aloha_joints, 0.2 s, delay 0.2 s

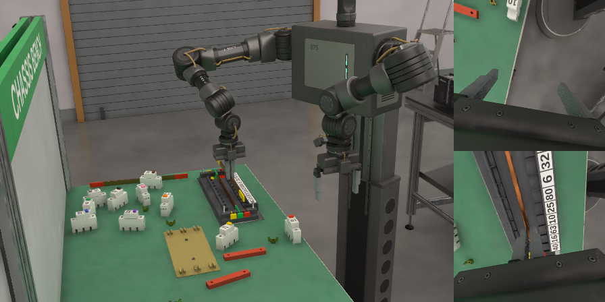R joints 84 35 -121 123 -63 -21 108, 376 -250 106, 0 0 -100, -91 42 0, 4. L joints 105 37 -125 133 -62 -9 -110, 383 258 212, 0 0 -100, -93 36 0, 110. Torso joints 918. Base. Camera 1507 1192 895, -57 -74 -35, -78 63 -4
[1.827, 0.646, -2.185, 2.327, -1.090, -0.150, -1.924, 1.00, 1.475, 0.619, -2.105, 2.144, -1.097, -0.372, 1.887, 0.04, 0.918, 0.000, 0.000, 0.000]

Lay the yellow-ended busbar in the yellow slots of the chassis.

[1.826, 0.646, -2.185, 2.329, -1.090, -0.152, -1.922, 1.00, 1.406, 0.680, -2.118, 1.980, -1.010, -0.365, 1.666, 0.00, 0.918, 0.000, 0.000, 0.000]
